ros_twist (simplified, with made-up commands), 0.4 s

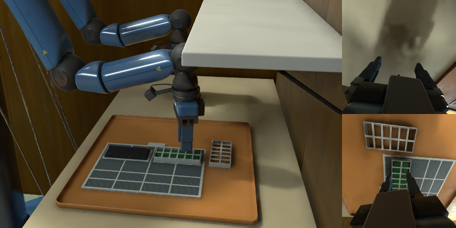R 525 -371 55, 0 0 -100, 5 -100 0, 41. L 549 55 59, 0 0 -100, 0 -100 0, 94. Base. Camera 428 -1269 546, 6 91 -42, 100 -7 0

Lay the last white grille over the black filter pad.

right_twist: {linear: {x: 0.104, y: 0.007, z: 0.002}, angular: {x: 0.00, y: 0.01, z: 1.40}}
right_gripper: {position: 0.069}
left_twist: {linear: {x: 0.000, y: 0.000, z: 0.000}, angular: {x: 0.00, y: 0.00, z: 0.00}}
left_gripper: {position: 0.094}
cmd_vel: {linear: {x: 0.000, y: 0.000}, angular: {z: 0.000}}
